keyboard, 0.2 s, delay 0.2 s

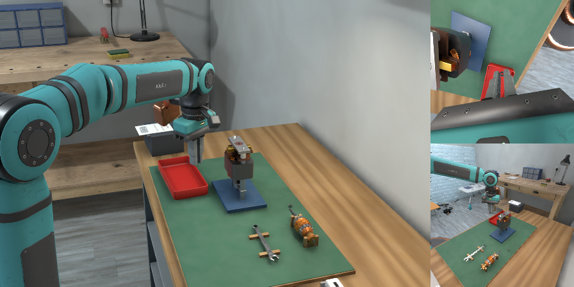R -53 583 1139, 0 100 0, -66 0 -75, 9. Camera 728, 0 43 90, 100 1 0

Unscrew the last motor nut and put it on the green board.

> a3 f35 s2 e5 x9
